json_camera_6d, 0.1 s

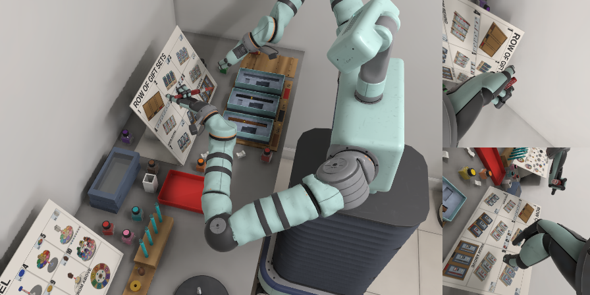R 11 -283 1354, -44 10 89, -72 56 -42, 13, tips 13 21 105, 13 58 105, 6 36 62. L -120 -193 1133, -37 -88 -30, 50 8 -86, 0, tips 45 -84 65, 19 -39 47, 4 -38 45. Base. Camera 1142, 0 -61 -79
{"right": {"position": [0.011, -0.283, 1.354], "rotation": [0.538, 0.825, 0.174, -0.717, 0.556, -0.420], "gripper": 0.013, "thumb": [0.013, 0.021, 0.105], "index": [0.013, 0.058, 0.105], "middle": [0.006, 0.036, 0.062]}, "left": {"position": [-0.120, -0.193, 1.133], "rotation": [-0.779, 0.473, -0.412, 0.504, 0.082, -0.860], "gripper": 0.000, "thumb": [0.045, -0.084, 0.065], "index": [0.019, -0.039, 0.047], "middle": [0.004, -0.038, 0.045]}, "base": [0.000, 0.000, 0.000]}

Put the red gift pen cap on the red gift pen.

{"right": {"position": [0.021, -0.294, 1.381], "rotation": [0.412, 0.904, 0.113, -0.847, 0.426, -0.319], "gripper": 0.013, "thumb": [0.013, 0.021, 0.105], "index": [0.013, 0.058, 0.105], "middle": [0.006, 0.036, 0.062]}, "left": {"position": [-0.120, -0.193, 1.133], "rotation": [-0.779, 0.473, -0.412, 0.505, 0.082, -0.859], "gripper": 0.000, "thumb": [0.045, -0.084, 0.065], "index": [0.019, -0.041, 0.047], "middle": [0.004, -0.041, 0.044]}, "base": [0.000, 0.000, 0.000]}
